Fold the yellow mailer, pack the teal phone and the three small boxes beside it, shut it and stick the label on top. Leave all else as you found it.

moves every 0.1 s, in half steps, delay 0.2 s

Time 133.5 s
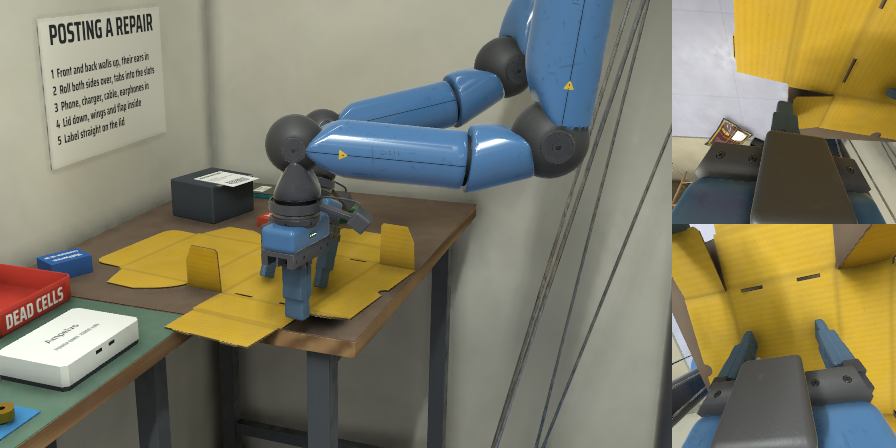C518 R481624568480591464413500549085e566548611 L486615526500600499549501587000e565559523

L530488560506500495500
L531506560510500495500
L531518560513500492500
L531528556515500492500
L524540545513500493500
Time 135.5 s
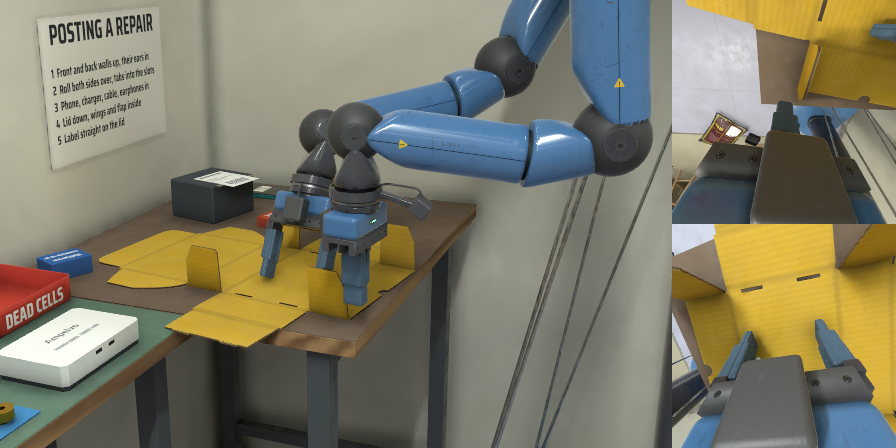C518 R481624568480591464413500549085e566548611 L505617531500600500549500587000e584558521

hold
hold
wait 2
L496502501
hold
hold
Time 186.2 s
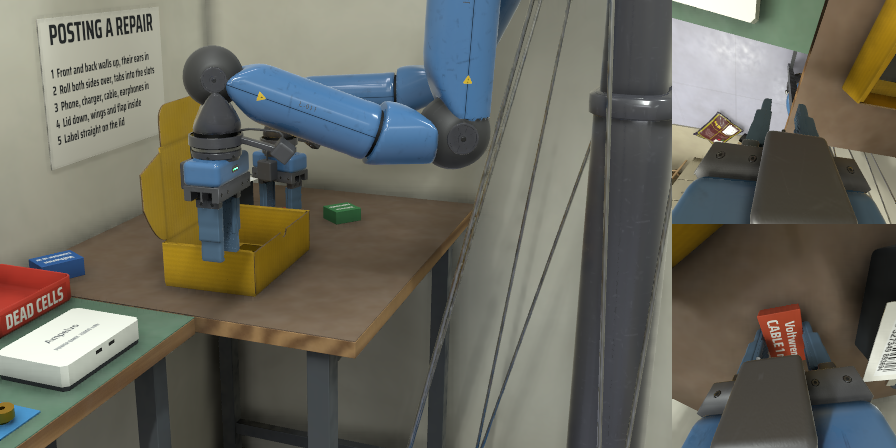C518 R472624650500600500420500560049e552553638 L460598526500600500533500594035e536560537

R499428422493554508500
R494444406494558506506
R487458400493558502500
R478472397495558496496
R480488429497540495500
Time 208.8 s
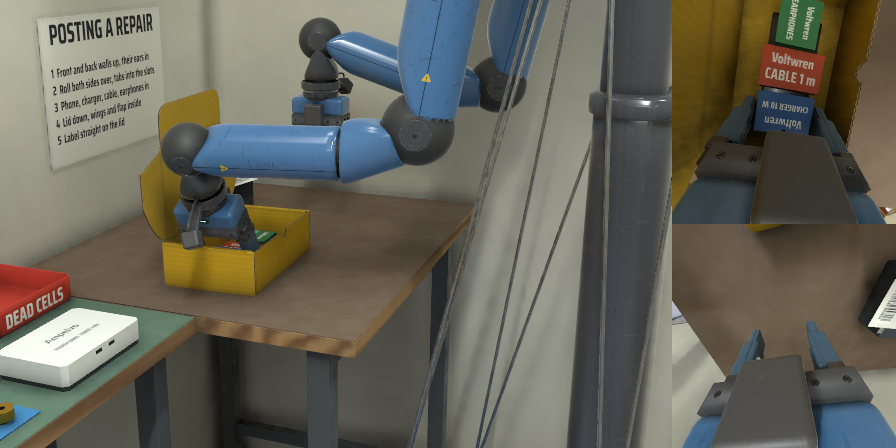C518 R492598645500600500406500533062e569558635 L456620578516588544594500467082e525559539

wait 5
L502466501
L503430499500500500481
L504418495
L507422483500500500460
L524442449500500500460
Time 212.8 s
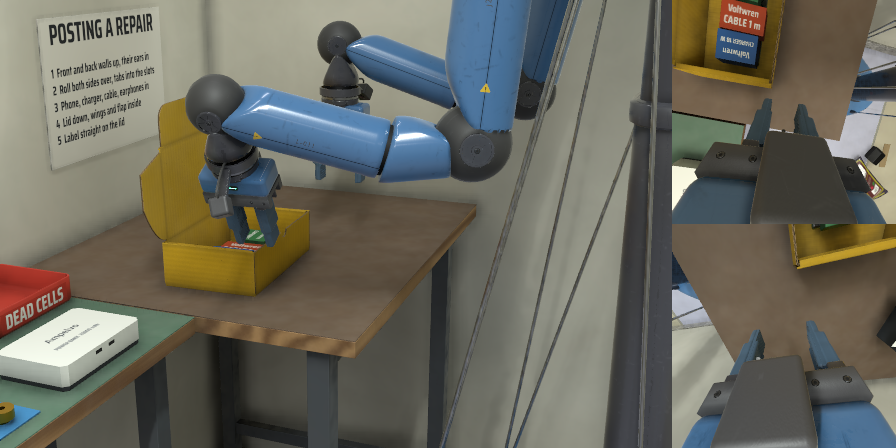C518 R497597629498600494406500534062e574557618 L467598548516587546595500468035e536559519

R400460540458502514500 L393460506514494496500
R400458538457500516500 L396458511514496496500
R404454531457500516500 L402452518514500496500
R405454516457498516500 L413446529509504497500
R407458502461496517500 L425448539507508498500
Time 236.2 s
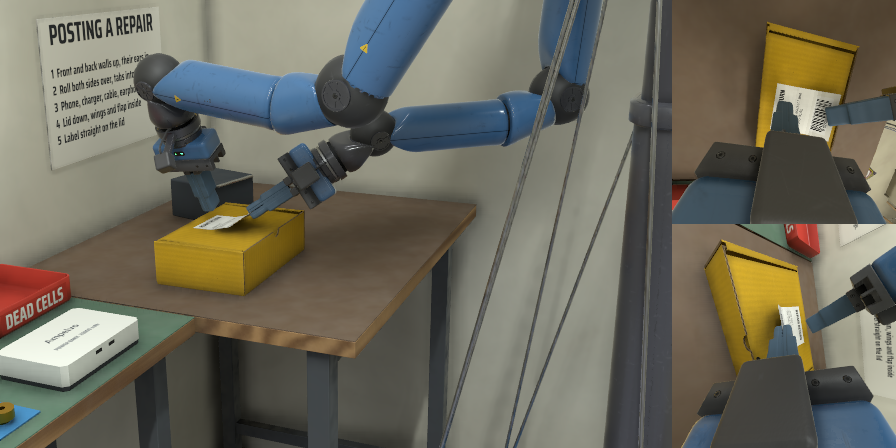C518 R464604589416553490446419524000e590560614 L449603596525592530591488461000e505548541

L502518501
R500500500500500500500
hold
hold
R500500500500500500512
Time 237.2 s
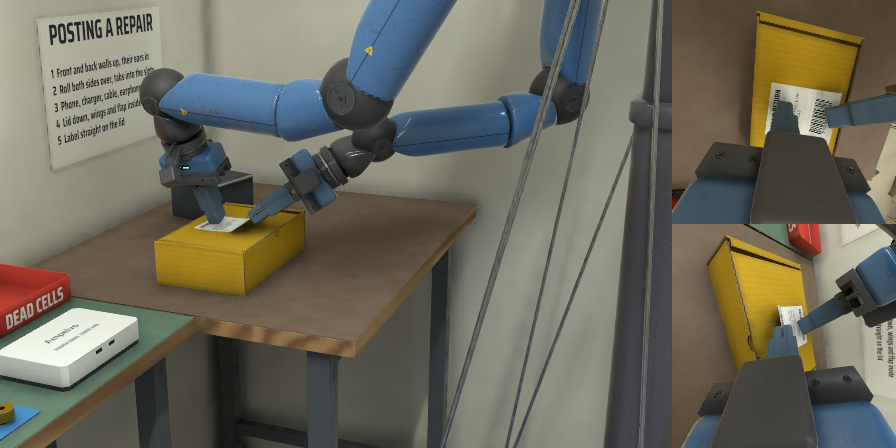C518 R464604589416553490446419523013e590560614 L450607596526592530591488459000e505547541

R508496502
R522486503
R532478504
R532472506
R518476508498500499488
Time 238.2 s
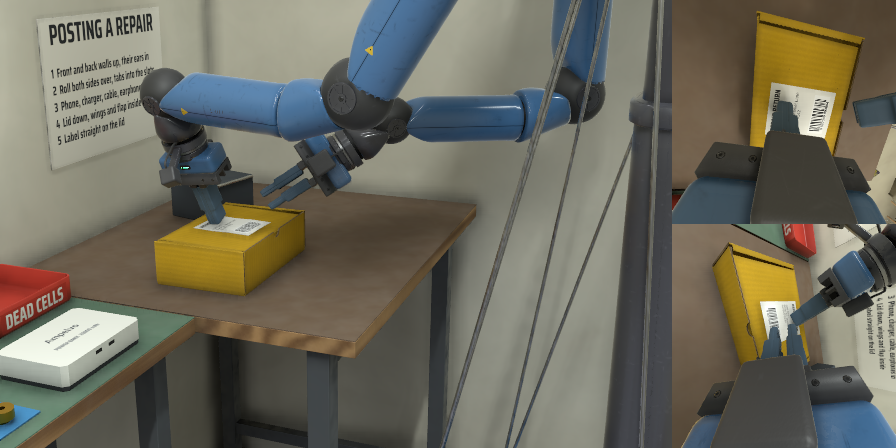C518 R467598590416553490446419524008e592560614 L450607596526592530591488459000e505547541

R467516511
R486508506
hold
hold
hold
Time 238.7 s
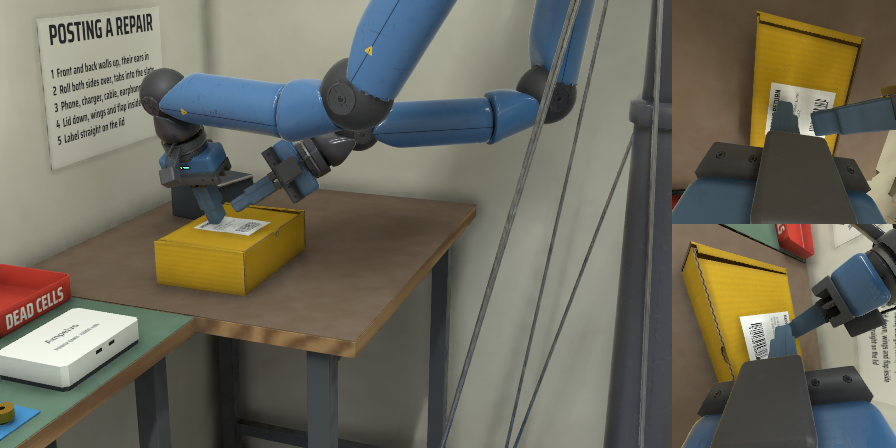C518 R457601590416553490446419524000e584559613 L450607596526592530591488459000e505547541

hold
hold
R497502501
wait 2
R497518501
R497532501
R497532501
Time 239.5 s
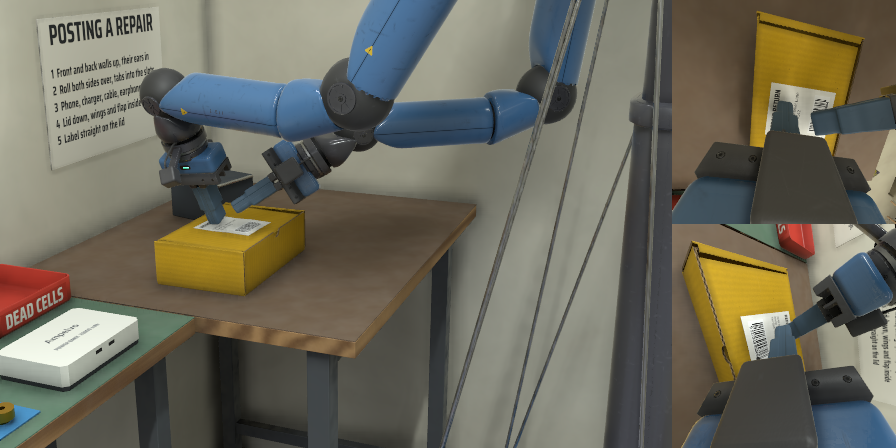C518 R457603590416553490446419524000e584559613 L450607596526592530591488459000e505547541

R498522499
R498514499 L502512501
R500512500501500498500
R505510497
R514508494
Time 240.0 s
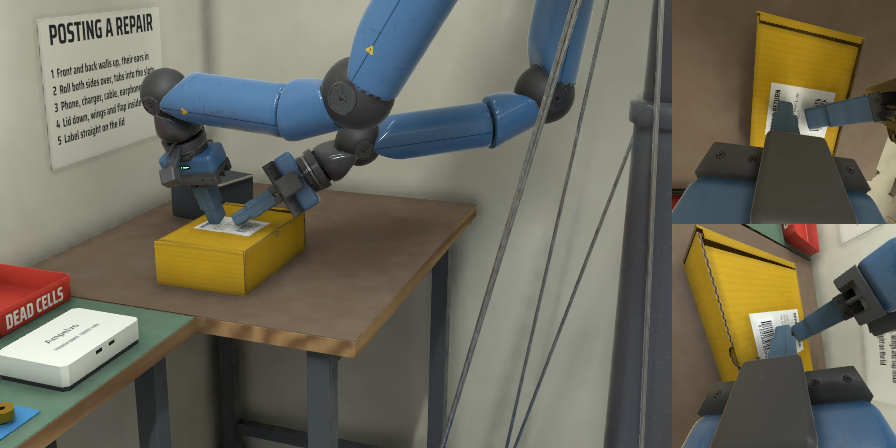C518 R457606590415552490447418523000e583559613 L450607596525592530591488459000e505547541

R524510491
R533512487
R535508488
R531508489
R519508493
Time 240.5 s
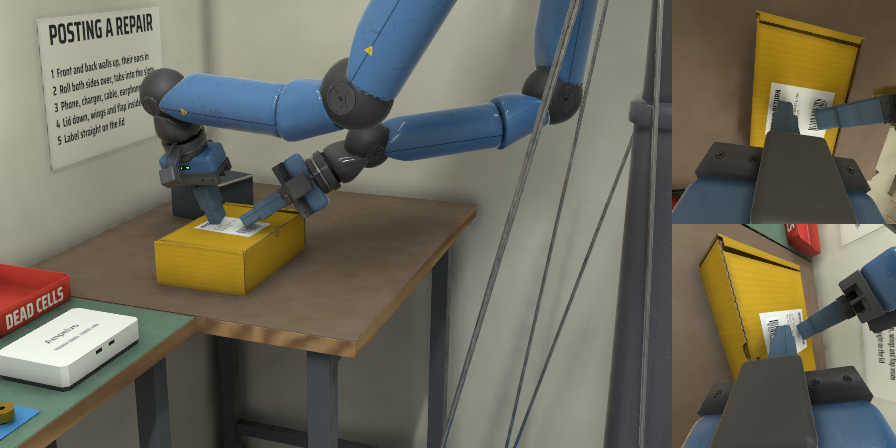C518 R464606588415552490447418523000e588559613 L450607596526592530591488459000e505547541

hold
R504506499
hold
R506502500499500497517 L499506497
R521480500 L486478483501500503500
R540454506499498497540 L472446462505500506510
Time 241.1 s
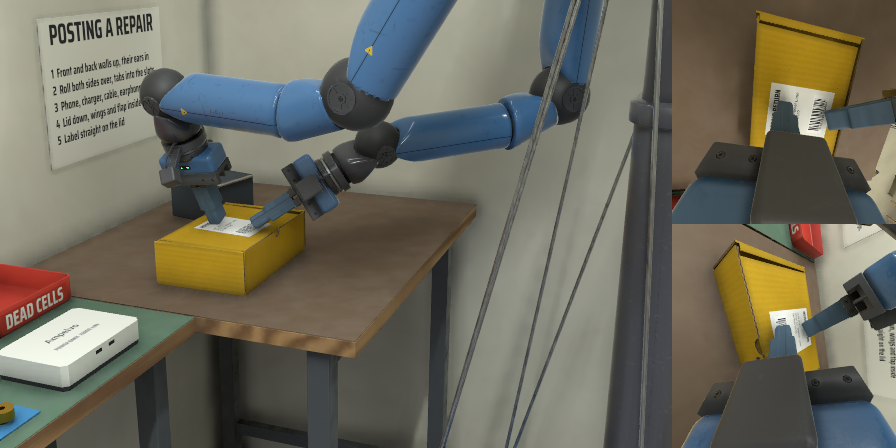C518 R465606587415552490447418523000e590560614 L450607596526592530590488459000e505548541

R554442521500496500540 L466434435510498509508
R565446541500498500540 L467442412510496514539
R567452554500500500540 L468452402510496514500
R566458563500500500538 L467460397508496513540
R563462568500502500500 L466466395507496511540
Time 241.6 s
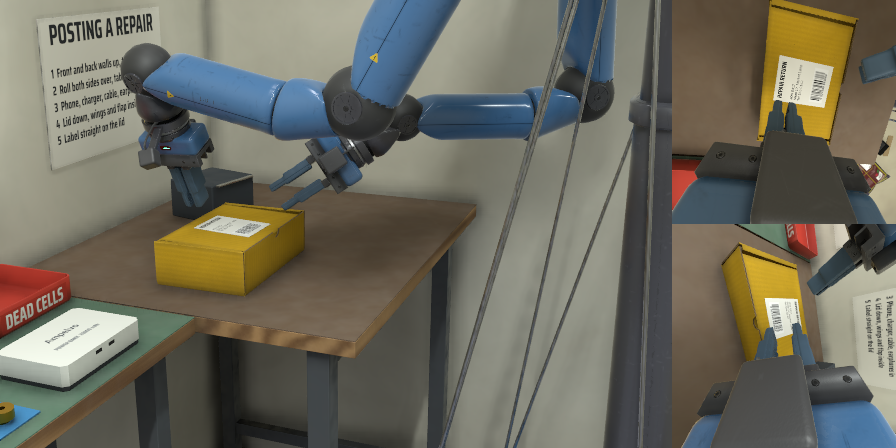C518 R480593595416553488446419523046e608559618 L441592577516591537592500461006e507551531

R557468564502504501500 L468470402507496511540
R534482538 L481482442504498508540
R513494512500502500500 L495496482501500503540
L500502500500500500540
L499502502498500499540
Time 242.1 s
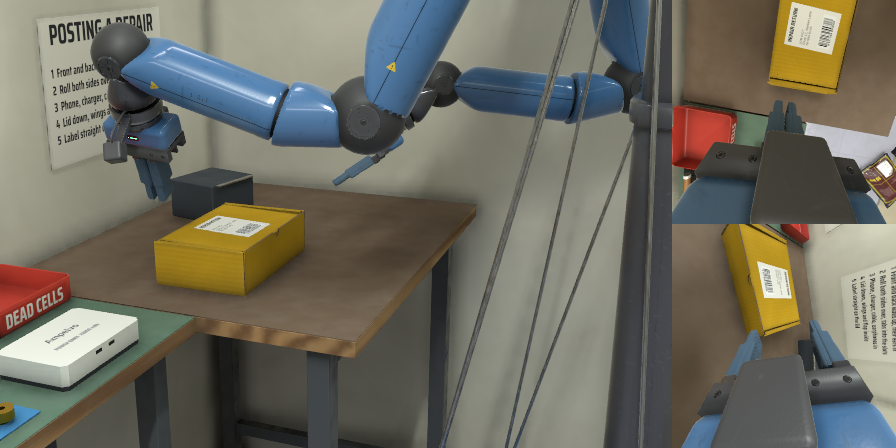C518 R492586607416553490446419523070e621555616 L435586557508590543593509464027e507552523

L499500502498500499529
hold
hold
hold
hold
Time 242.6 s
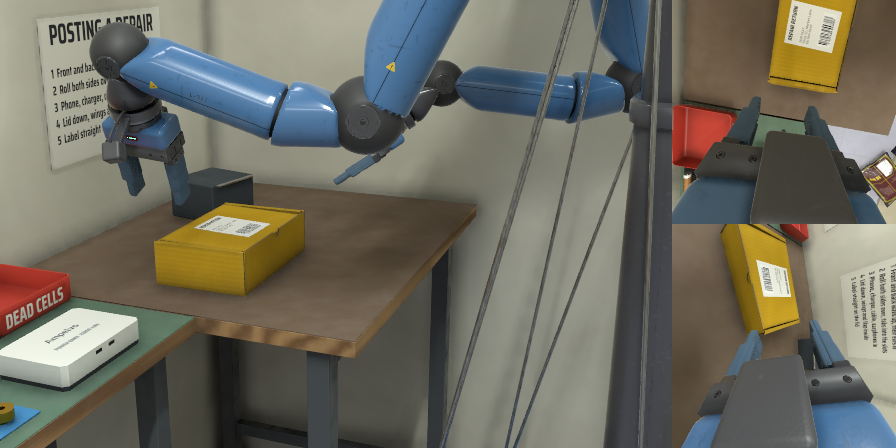C518 R492586608416553490446419524070e621555616 L435586558508590542593509464070e507551524

hold
hold
R501500503
hold
hold
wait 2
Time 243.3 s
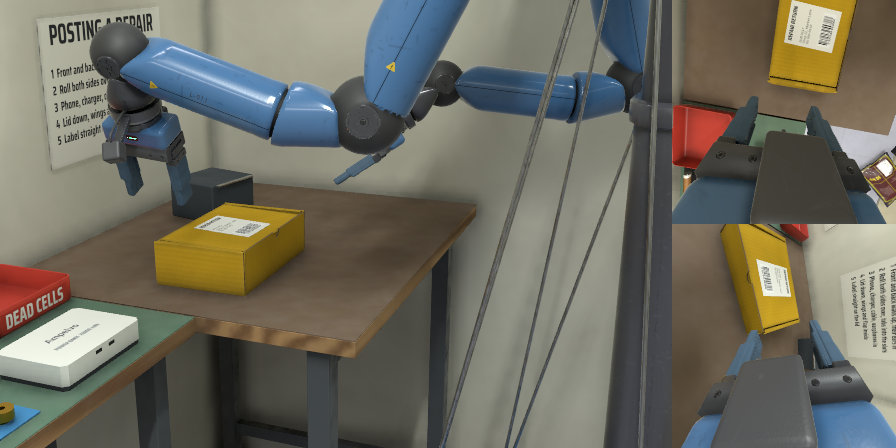C518 R492586608416553490446419524070e622555616 L435586558508590542593509464070e507551524

hold
hold
hold
hold
hold
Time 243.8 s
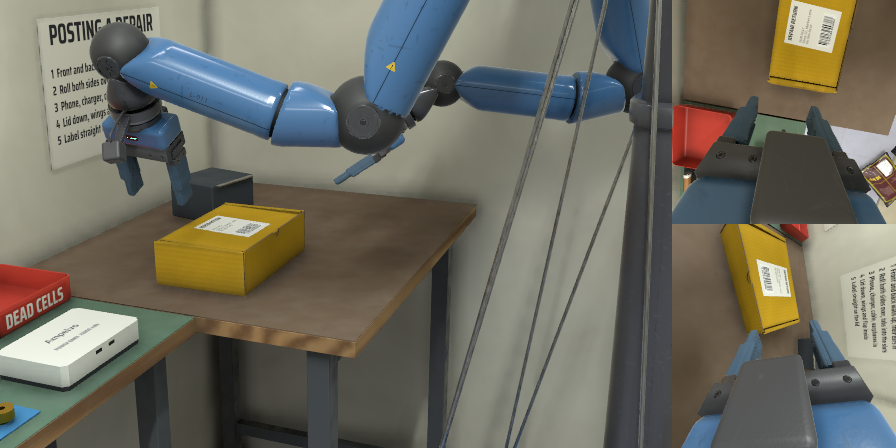C518 R492586608416553490446419524070e622555616 L435586558508590542593509464070e507551524

hold
hold
hold
hold
hold
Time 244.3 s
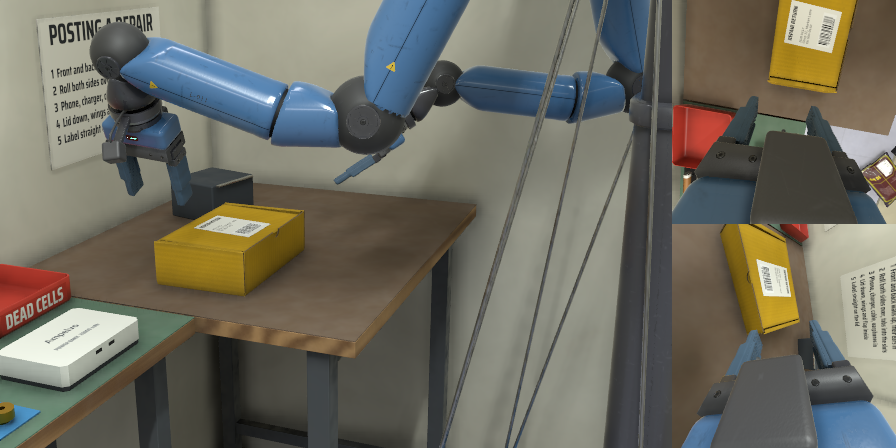C518 R492586608416553490446419524070e622555616 L435586558508590542593509464070e507551524

done
